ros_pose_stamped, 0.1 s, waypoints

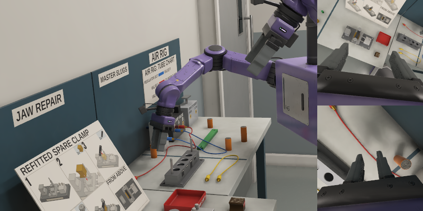R 584 -210 68, 29 11 -95, 37 -93 1, 30. L 429 417 454, 56 -25 -79, -31 -95 8, 94. Base. Camera 850 1542 653, -16 -96 -23, -98 18 -8
right_pose: {position: {x: 0.5838, y: -0.2102, z: 0.0678}, orientation: {x: -0.970, y: -0.187, z: -0.152, w: 0.027}}
right_gripper: {position: 0.0304}
left_pose: {position: {x: 0.4290, y: 0.4173, z: 0.4540}, orientation: {x: 0.937, y: -0.134, z: 0.311, w: 0.089}}
left_gripper: {position: 0.0940}
base: {forward: 0.0000, left: 0.0000, turn_left: 0.000}

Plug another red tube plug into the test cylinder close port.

right_pose: {position: {x: 0.6425, y: -0.1380, z: 0.0583}, orientation: {x: -0.937, y: -0.310, z: -0.151, w: 0.051}}
left_pose: {position: {x: 0.4291, y: 0.4173, z: 0.4539}, orientation: {x: 0.937, y: -0.134, z: 0.311, w: 0.090}}
